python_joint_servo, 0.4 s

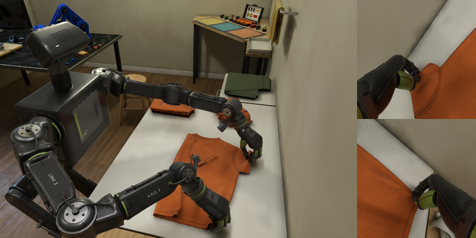R joints 78 36 -82 88 48 -68 57, 614 -162 29, 2 -1 -100, 100 -1 2, 1, tips 16 42 123, 20 56 125, 4 59 125, -12 53 122, -28 55 109. L joints 73 20 -59 51 60 -61 0, 700 153 37, 1 3 -100, -91 42 0, 0, tips 16 -44 121, 21 -58 125, 4 -56 124, -12 -52 121, -28 -54 109. Torso joints 322. Base. Camera 649 -694 776, -23 80 -56, 96 27 -2
right.servo_j([1.354, 0.626, -1.425, 1.529, 0.842, -1.191, 1.003])
right.gripper.move(0.001)
right.move_thumb(0.016, 0.042, 0.123)
right.move_index(0.020, 0.056, 0.125)
right.move_middle(0.004, 0.059, 0.125)
right.move_ring(-0.012, 0.053, 0.122)
right.move_little(-0.028, 0.055, 0.109)
left.servo_j([1.276, 0.349, -1.032, 0.892, 1.050, -1.064, -0.002])
left.gripper.move(0.000)
left.move_thumb(0.016, -0.044, 0.121)
left.move_index(0.021, -0.058, 0.125)
left.move_middle(0.004, -0.056, 0.124)
left.move_ring(-0.012, -0.052, 0.121)
left.move_little(-0.028, -0.054, 0.109)
torso.move(0.322)
base.move(0.000, 0.000, 0.000)

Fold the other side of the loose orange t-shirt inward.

right.servo_j([1.371, 0.637, -1.415, 1.556, 0.864, -1.225, 0.999])
right.gripper.move(0.000)
right.move_thumb(0.017, 0.056, 0.117)
right.move_index(0.020, 0.045, 0.121)
right.move_middle(0.004, 0.053, 0.123)
right.move_ring(-0.012, 0.052, 0.122)
right.move_little(-0.028, 0.054, 0.109)
left.servo_j([1.281, 0.437, -1.031, 1.123, 0.969, -1.193, 0.281])
left.move_thumb(0.017, -0.055, 0.117)
left.move_index(0.021, -0.048, 0.122)
left.move_middle(0.004, -0.052, 0.123)
left.move_ring(-0.012, -0.053, 0.121)
